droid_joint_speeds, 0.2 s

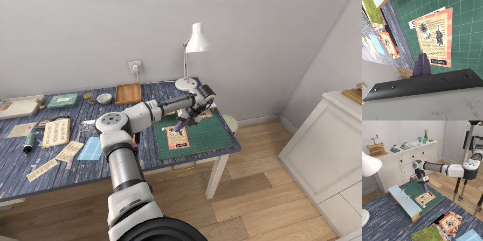R joints -17 87 94 93 -73 -115 -67, 739 -155 828, 10 51 -85, -8 -85 -52, 0. Torso joints 583. Camera 249 -24 1378, 69 -21 -70, -29 -96 0

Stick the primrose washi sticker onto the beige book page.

[0.17, 0.15, 0.29, -0.41, -0.49, -0.08, -0.45, 1.00, 0.000]
